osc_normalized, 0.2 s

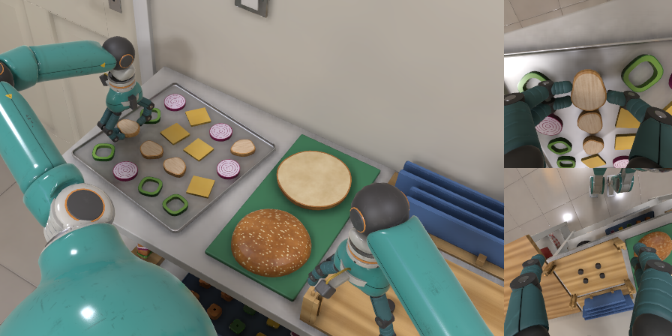R 323 -184 283, 0 0 -100, 0 100 0, 126, tips 0 -75 146, 12 74 147, -12 74 147. L 377 574 24, 1 0 -100, 100 5 1, 44, tips 0 33 130, 12 -28 130, -12 -29 131. Base. Camera -149 -472 1168, 44 50 -74, 78 -63 4

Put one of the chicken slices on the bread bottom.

[0.000, 0.000, 0.000, 0.000, 0.000, 0.000, -1.00, 0.000, 0.000, 0.000, 0.000, 0.000, 0.000, 0.000, 0.000, 0.000, -0.002, 0.000, 0.044, 0.000, 0.000, 0.000, 0.54, 0.000, 0.000, 0.000, 0.000, 0.000, 0.000, 0.000, 0.000, 0.000, 0.000, 0.000, 0.000]
